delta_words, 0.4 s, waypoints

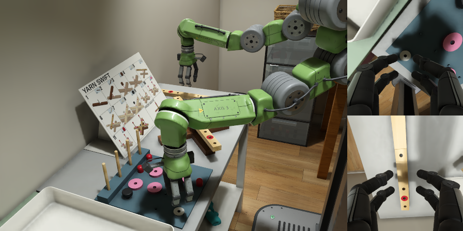R 42 608 1397, 1 100 -1, -45 -1 -89, 44, tips 19 -30 147, 18 30 146, -18 30 146, -18 -30 147. L -20 626 650, 0 100 0, -31 0 95, 27, tips 19 22 147, 18 -22 147, -18 -21 147, -18 21 147. Base. Camera 703, -3 49 87, 100 5 0

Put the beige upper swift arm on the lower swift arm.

R down 12 away 13 ccw 1 open 1i500500500m500500500r500500500 L near 1 tipaway 0 close 1t500500500i500500500m500500500r500500500 B500500500
